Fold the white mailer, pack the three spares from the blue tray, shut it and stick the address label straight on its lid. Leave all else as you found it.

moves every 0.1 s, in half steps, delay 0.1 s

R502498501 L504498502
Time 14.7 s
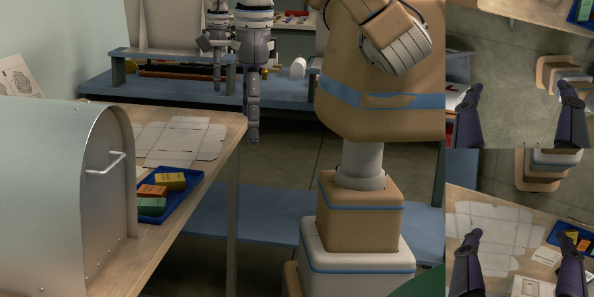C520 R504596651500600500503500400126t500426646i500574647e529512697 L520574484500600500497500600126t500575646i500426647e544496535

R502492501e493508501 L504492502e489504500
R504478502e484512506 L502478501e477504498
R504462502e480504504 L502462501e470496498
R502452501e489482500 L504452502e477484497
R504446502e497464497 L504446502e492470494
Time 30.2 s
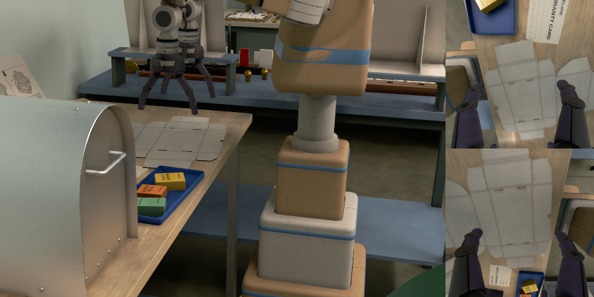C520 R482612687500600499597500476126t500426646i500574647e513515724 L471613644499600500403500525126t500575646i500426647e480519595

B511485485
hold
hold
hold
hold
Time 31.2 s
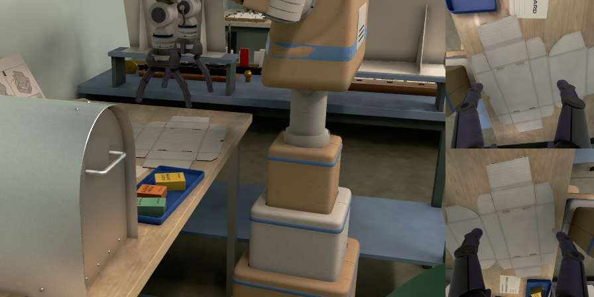C520 R481612700500600500596500471126t500426646i500574647e514515735 L467613657499600500405499530126t500575646i500426647e474519609

R509586504 L509584504
R510586502 L510584502
R512584503 L512584503
R510578502 L510578502
R508558501 L508558501500500500500
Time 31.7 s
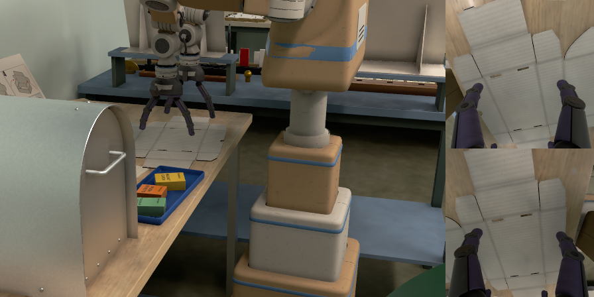C520 R483635701500600500596500471126t500426646i500574647e511531734 L469635658500600500405500530126t500575646i500426647e473535613

R504536500 L504534500
R503520499 L503520497
R502514501e499522497 L503514499502500501500
Re501516503
L503506499
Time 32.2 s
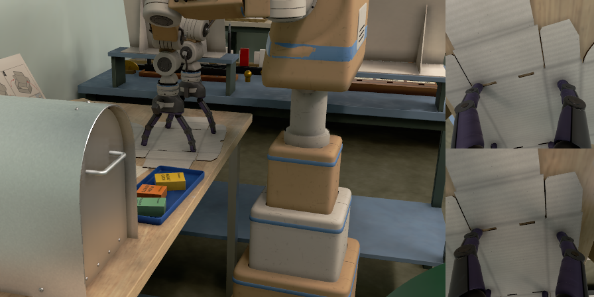C520 R483645701500600500596500471126t500425646i500575646e511539733 L470645658500600500405500530126t500575646i500425646e474542615

hold
hold
R520504500500508500500i500499501 L509506504500508500500i500502501
R539504500500518500500 L515506507500516500500
R555506498500522500500i500499501 L521504512500522500500t500499501
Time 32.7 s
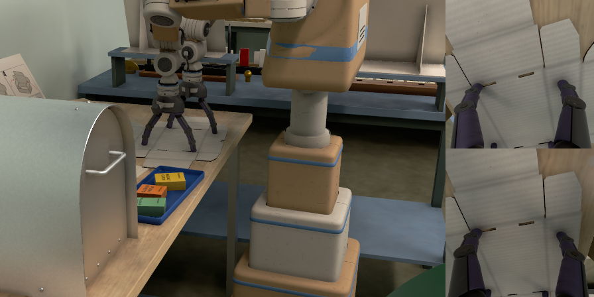C520 R485645701500600499594500467126t500424646i500574647e511540734 L471645659500600500406500533126t500575646i500425646e474543615

R560504498500524500500t500502501 L526504511500526500500t500498501
R556504497502524501500t500503501 L526506511500524500500i500502501
R547502497503520499500 L519502511500520500500t500497501
R529490498501512498500i500498500 L513490506500512500500i500503501
R513478499t500503501 L508478501t500497501
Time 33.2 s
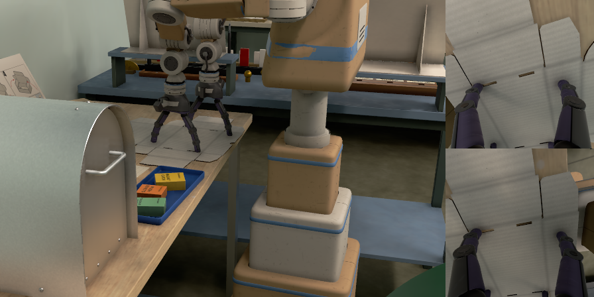C520 R498645700500600500586500449126t500424645i500574647e512541740 L475645662500600500414500551126t500576646i500425646e476542619

R504480500t500502501 L504480500i500501501e500482500
R503490499t500499500i500501499 Lt500501500i500499500
L503496499
Ri500501500
hold
hold
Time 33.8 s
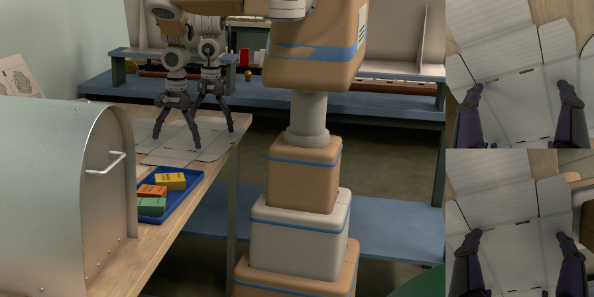C520 R499642700500600500586499448126t500425646i500574646e512539741 L476642662500600500414500552126t500575646i500426647e476539619

R494488508t500512500i500488500 L493490497t500488500i500512500
R483480519 L485484495
R478478521502496501500t500511500i500489500 L480482496t500490499i500510499
R478484521504490502500t500507499i500490499 L480484496t500493499i500509499
R478488521505484502500t500506500i500489500 L479486493499504502500t500494499i500510499
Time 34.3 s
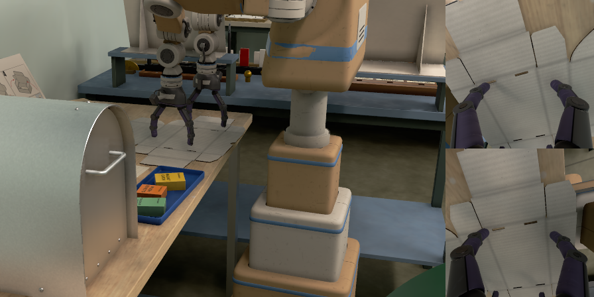C520 R495639704500600501587500450107t500438646i500561647e513537742 L472640662500600500414500552107t500562646i500439647e475537618

R478492521507480503500t500505500i500489500 L477490492498506505500t500494500i500511500
R478494519510478502500t500506500i500488500 L477492492497508507500t500494500i500512500
R477496518510478502500t500507500i500488500 L477494492496510509500t500493500i500512500
R476496520507476503500t500508500i500488500 L477494492496510509500t500492500i500512500
R478494519507476503500t500508500i500490500 L477494492496510509500t500492500i500510500
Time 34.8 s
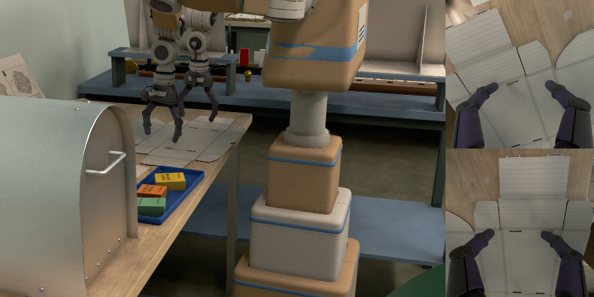C520 R488638710498600508595505468079t500448646i500544647e512534740 L465638660495600497418497558079t500552646i500456647e475535619

R478494521510476502500t500508500i500495500 L477494492496512509500t500492500i500505500
R478496521510478502500t500508500i500496500 L478496490496512509500t500492500i500504500
R476496520509478504500t500508500i500498500 L478496490496510509500t500492500
R476494520509476504500t500499500i500497500 L479494493495510506500t500499500i500506499
R478494521508478501500t500505499i500487498e498504495 L479494493495510506500t500491499i500518497
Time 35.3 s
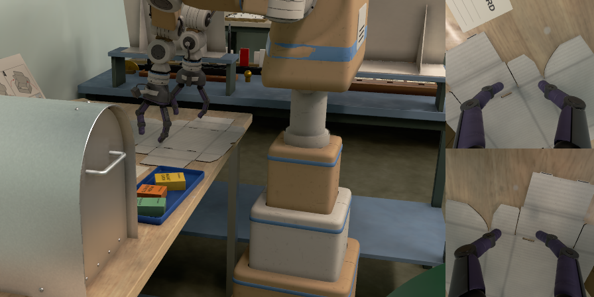C520 R480637716493599514599509491059t500460646i500536647e511532737 L458637658486599494425493566059t500540646i500464647e476534620

R478494519508478501500t500504500i500499500e498510499 L478496490496510509500t500496500i500506500
R480496520507478503500t500511499i500489498e500510500 L478496490496510509500t500485498i500514497e501502503
R478496521509476504500t500502500i500506501e501512503 L478494490496510509500t500501500i500490501e499510497
R476494520509476504500e500516504 L477494492496510509500i500490501e499512497
R478496519508478501500e500516504 L478496490496510509500e499512497
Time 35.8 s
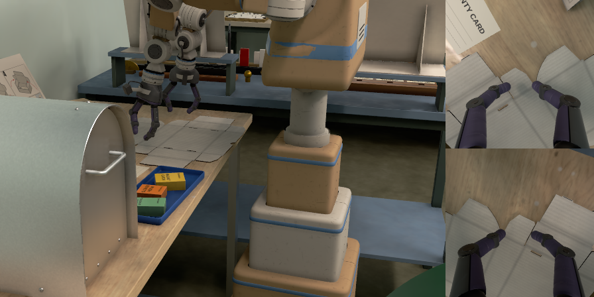C520 R474636722487597520599510514047t500466646i500530646e511533737 L451637655478597492432491573042t500532645i500473645e476533620

R478494521507478503500i500504500e500512504 L477494492496510509500e499508497
R480496520509478504500e502514505 L480496491497510507500e498506499
R488496512505486502500 L489496495498506505500e501504503
L499496497e501506503
hold
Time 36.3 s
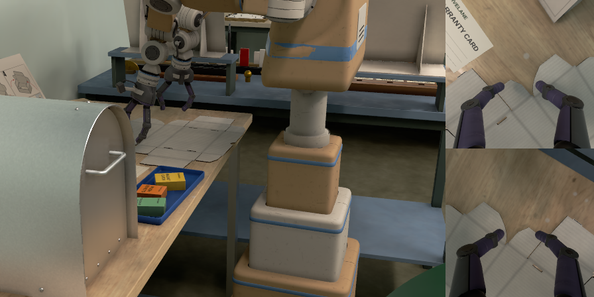C520 R468636726482596523595510530054t500464646i500535647e512536739 L446636654472596491439490578054t500536646i500465646e476535619

hold
hold
hold
R504520502e500530500 L501520498
R504540502e503548499 L502542496e502546501
R504538502 L502538496e502548496
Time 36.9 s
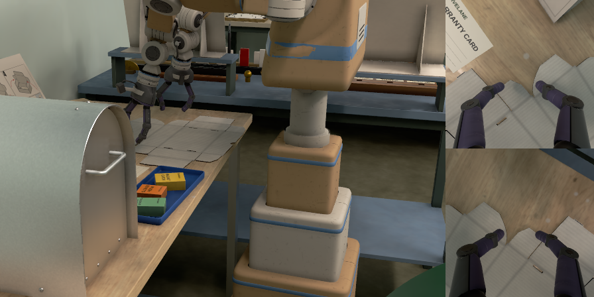C520 R468638726482596523595510530055t500464646i500536647e512538739 L446638654472596491439490578054t500536646i500465646e476537619

R502522496 L503520499e503532499
R502508495 L504508502e504518502
R501498494 L505500504e504512502
R498498490 L505496509
R497496488 L504498511
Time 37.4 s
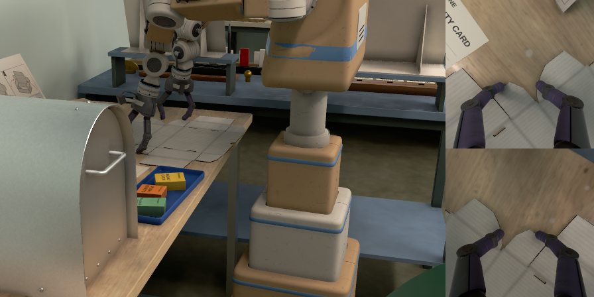C520 R468644726482596523595510530055t500464646i500535646e512544738 L446644654472596491439490578055t500536646i500465646e476544619

R497496488 L503498512
R494496489i500497500 L503496512
R497490492i500494500 L505490509503500499500i500505500
R501482492i500492499 L506482507i500508500
R502472490496500500500i500490499 L508472506503500497500i500510499
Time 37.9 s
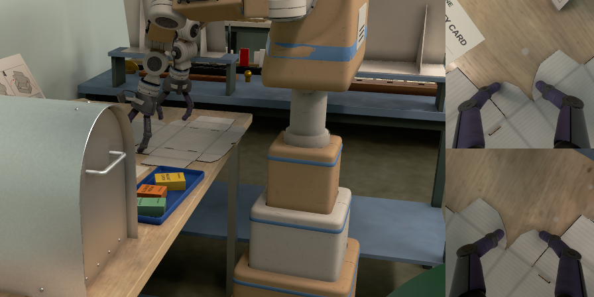C520 R467643725482596524595510531061t500464646i500542647e512544736 L445643656472595490439490579062t500536646i500458647e477544621

R502468486i500488499 L509468509i500511499
R501466483496506500500i500487499 L508466512503494497500i500513499
R499466482494510499500i500486498 L511466516506490496500i500514498
R498470479490516498500i500486498 L510470517508484492500i500514498
R496474479487520499500i500486498 L510474517510480491500i500515498
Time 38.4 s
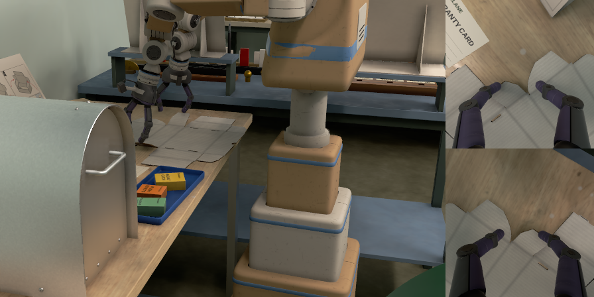C520 R467636723484596522595510528059t500464646i500540647e511538737 L446635657474596491437490577060t500536646i500459647e476539620

R495480478485522500500i500486498 L508480521513480490500
R495486482485520500500i500487499 L506484520510482491500i500513499
R496486494491508500500i500488499 L499488506
R501492513499496502500i500489500 L492492488502502501500
R511522534497482501500i500498500 L492522464504518500500i500502500
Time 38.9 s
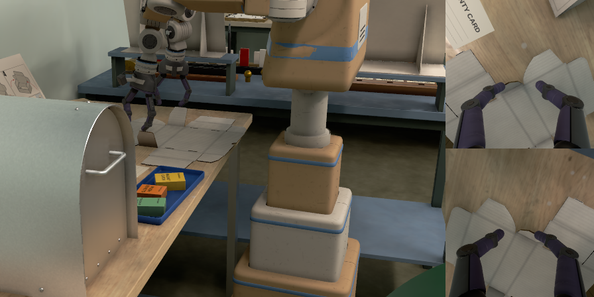C520 R466630720488598515599510514049t500464646i500530645e512536738 L447630660482598494426491567050t500536646i500470646e476537620

R523552541491474500500i500507501 L495552452506528496500i500493501
R519560526494478499500i500509501 L499560467504522495500i500491501
R509548509499488502500i500508501 L503548488503510499500
R504526500 L503524497501504503500
L503506499i500498500
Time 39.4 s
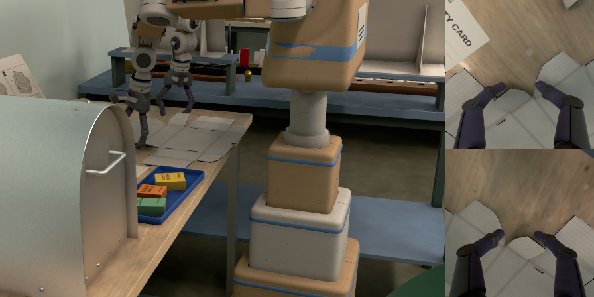C520 R468642727486599510595510530053t500464646i500533646e514542746 L446642653483599499438490578053t500536646i500467646e473543611

hold
hold
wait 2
R503498493 L509498504
R503496484 L514496508500498500500
R502482481498504499500 L512482512501494498500
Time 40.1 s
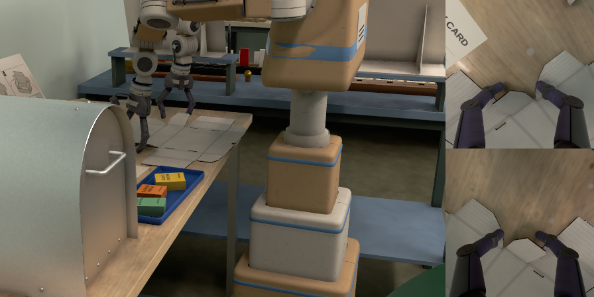C520 R469643726486598510595511530055t500464646i500535646e514543746 L446643654482598500439489578055t500536646i500465646e473544611

R497468483496508498500 L507468514502492496500
R493462477495510498500 L507462523504490495500
R491462467492514499500 L509462533504486495500
R486468457488520497500 L513468541508480492500
R485478456484522497500 L513478545512476488500
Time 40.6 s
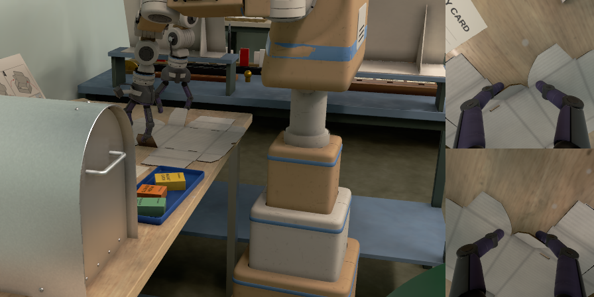C520 R467636720487599507597511522055t500464646i500536646e513540743 L448636660486599501432489572055t500536646i500464646e474540614

R486490459483524499500 L511490544515476487500i500500501
R488500464483524499500i500499500 L511500540514476489500
R489510465480524500500 L511510535516476489500
R492518470482524501500 L509518528515478491500i500501500
R494522475487518501500i500499500 L510522522511482494500i500502500
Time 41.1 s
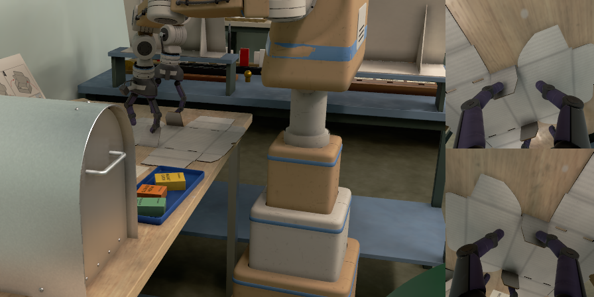C520 R463635709489599493599510498055t500464646i500536647e512543739 L451635672495599511416490554056t500536646i500463647e476543619

R496526479493510501500 L509526519508488497500
R498526484 L508526512
R500522489499502502500 L506522507i500501499
R502512495 L504512502
R503500499 L503502499
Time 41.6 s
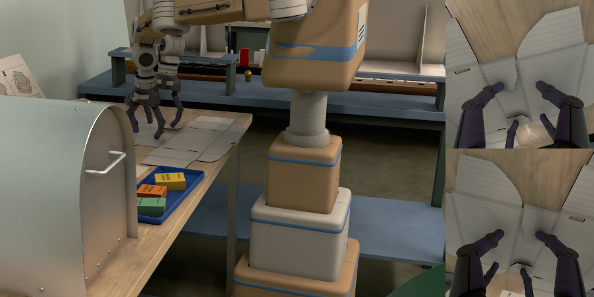C520 R461642704488599488599510488055t500464646i500535646e512549735 L452642676498599516411490545055t500536646i500465647e478549622

R504484506i500500501 L500484491
R505462518502498501500 L496460480501502503500i500500501
R512430532506490501500i500500501 L493430466496510505500
R521414536513482499500 L496414459489518506500
R535432533520478500500 L510432454484522512500
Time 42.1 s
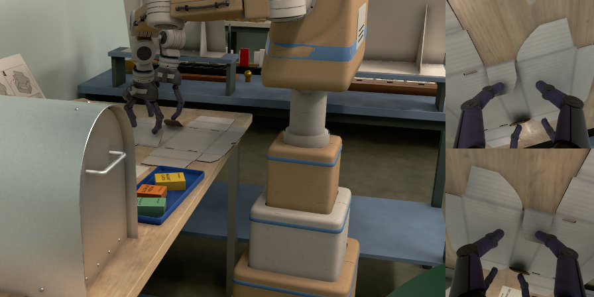C520 R462634707488599489599511491054t500464646i500535647e513543741 L451634673496599516413489548055t500536646i500465646e475544616

R548460524523478502500 L527460453480524515500i500499500
R555484514527478503500i500500499 L539484456479524517500
R559498511530476502500e498482490 L544498456479522517500e501482507
R564502509530476502500e496474480 L546502455477522518500e506472520
R567504508527478503500i500501500e494472473 L550504457478522519500e513464530
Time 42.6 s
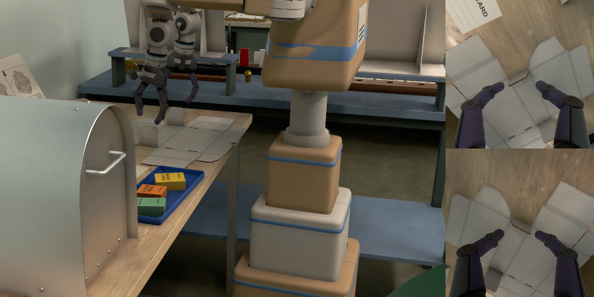C520 R474625714486599509598513515054t500464646i500535647e513533745 L457625660483599501427487567055t500536646i500464647e473534612

R575510503522482501500e494476473 L560510454483518514500e511476525
R584518498513488499500e494494475 L569518454488512508500e509500519
R593528493507494499500 L580528453e507510518
R599534489e493518477 L587534451e511510525
R602534487e489520465 L591534453
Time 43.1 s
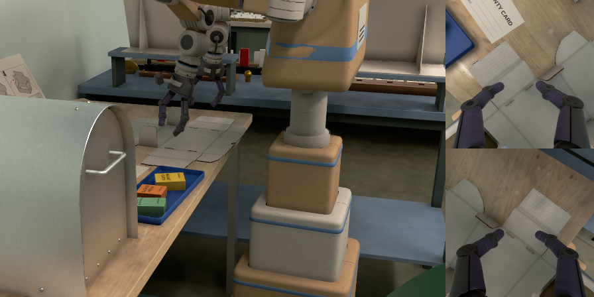C520 R495630715481596523594511531055t500464646i500535646e512530739 L474630648472596491439489579055t500536646i500464647e475530618

R597532489e491528465 L586530455
R562518493 L555518470
R521504496 L520506489
hold
hold
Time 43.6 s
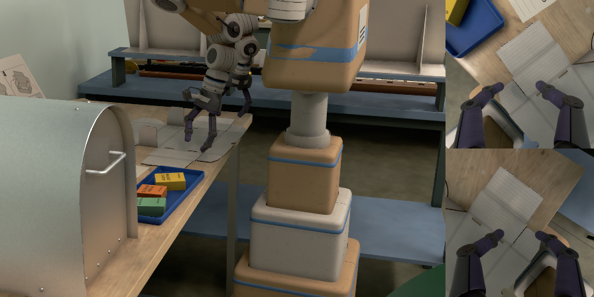C520 R513636713481596523594511531055t500464646i500535647e511534732 L491636639472596491439489578055t500536646i500464647e478535624

R500520500 L502518501
R500538500 L502538501
R500534500 L499534502
R501520498 L501520503
R501508494 L503508503
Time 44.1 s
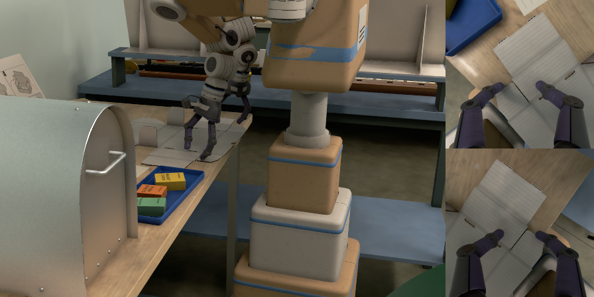C520 R513643713482596523595510531055t500464646i500535647e511540732 L490643640472596491439490578055t500536646i500464647e478540624

R499500493 L505502504
R498496490 L505498509
R497496488 L503496512
R496496489 L501496512
R493496490i500497500 L501496512i500503500
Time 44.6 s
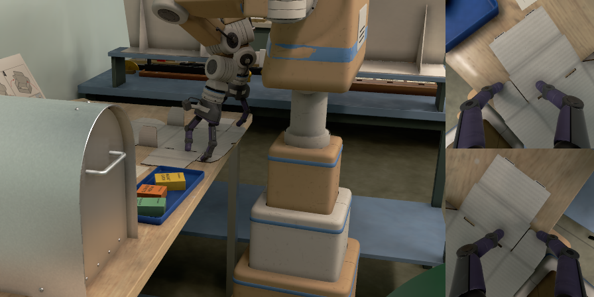C520 R512644711482596523594510531058t500464646i500538647e511541731 L491644641472596491439490579058t500536646i500462647e479541625

R497490492i500494499 L503490508i500506500
R501482492i500492499 L505482504i500509499
R502474490497502501500i500490499 L506474505503498497500i500511499
R500468489496502500500i500489499 L509468509i500512499
R500466485494506499500i500487499 L510466513503494497500i500513498
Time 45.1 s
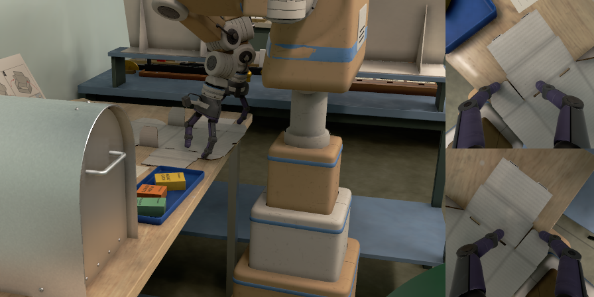C520 R511641711482596523594510532061t500464646i500542647e510539730 L490641642473596491439490579062t500536646i500458647e479539625

R499468482494510499500i500486498 L509468515506490496500i500514498
R499470482492516499500i500486498 L508472517507484494500i500515498
R496474480487520499500i500486498 L507474518510480491500i500515498
R494480480485522500500i500487498 L506480520513478490500
R493484482485520500500i500488499 L504484520512480492500i500514498
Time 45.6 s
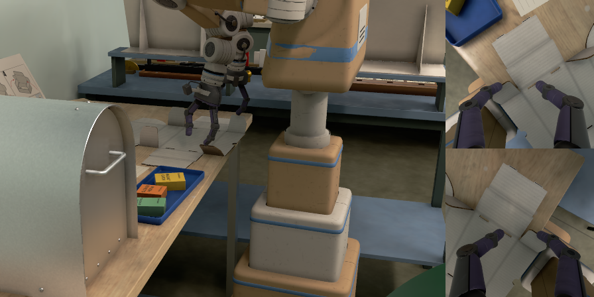C520 R511633708486597520597510522056t500464646i500537646e511532733 L492633645477597492432491573058t500536646i500462646e478533623

R495486496491510500500i500488499 L499486508508490497500i500513499
R500492515499496502500i500489500 L491492490502502501500
R513522534497482501500i500501501 L492522464503518499500i500499501
R522554543493474501500i500508501 L495554452506528496500i500492502
R518562528494478499500i500509501e515548546 L500562465506522496500i500490502
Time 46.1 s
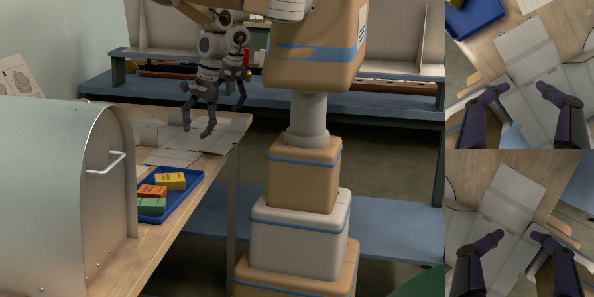C520 R511632710487598514597510520045t500464646i500526645e512531741 L491632643482598496430490571045t500536646i500475645e474532616

R509550510498488499500 L501550487503512499500i500493501
R504526500 L502528496
R503506499501500503500 L503506499499500502500
hold
Ri500501500
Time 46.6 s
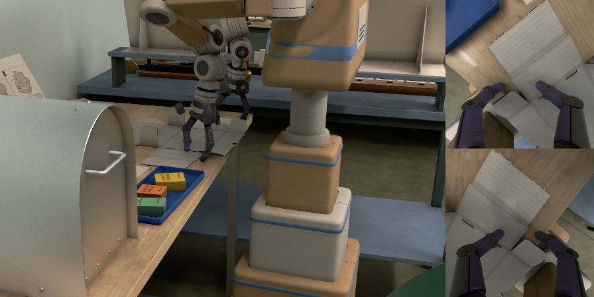C520 R513643713486599510595510530054t500464646i500535646e514540746 L490643639483599499438490578054t500536646i500465647e473541611

hold
hold
hold
R502496496
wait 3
R504500491 L509498504
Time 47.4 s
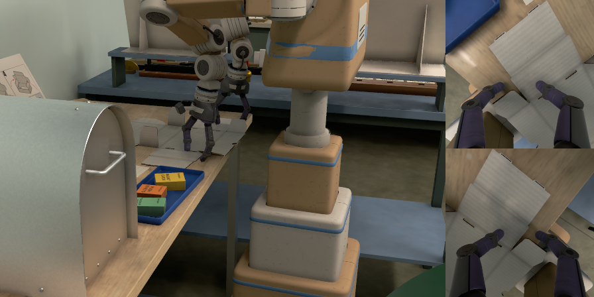C520 R513643713486598510595511530054t500464646i500535646e514540746 L490643639483598499438490578055t500536646i500465647e473541611

R504498482 L513496510
R502484481498504499500 L510482513501496498500
R498468484496508498500 L507468514503492497500
R493460477495512498500 L507462523504490495500
R489462466492514499500 L509464533504486495500e501470512
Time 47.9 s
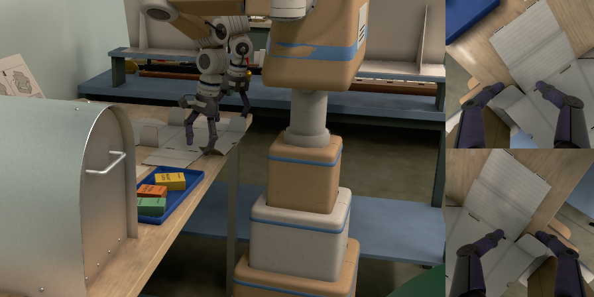C520 R512639709487599509596510526055t500464646i500536646e513538743 L492639643484599500435489575055t500536646i500465647e473539613

R484468458487518499500 L512470542508482492500
R483480455484522497500 L512480547512478488500
R484490458482524496500 L510490546515474487500
R487500461481524498500 L509500539514476489500
R489510466482526501500 L509510533516476489500
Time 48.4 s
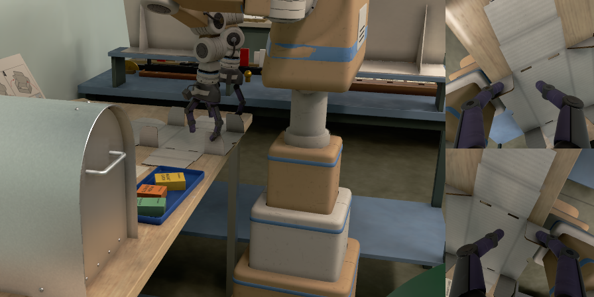C520 R508634698490599498599510506055t500464646i500536646e513535743 L495634654493599507421490560056t500536646i500464647e473535614

R492518470482524501500i500499501 L508518530517476490500i500501499
R492524474487518501500 L508524526512482492500
R494526480492510503500 L509526519506490496500
R498524486495504502500 L508526512504496500500
R500522489i500499500 L505524509
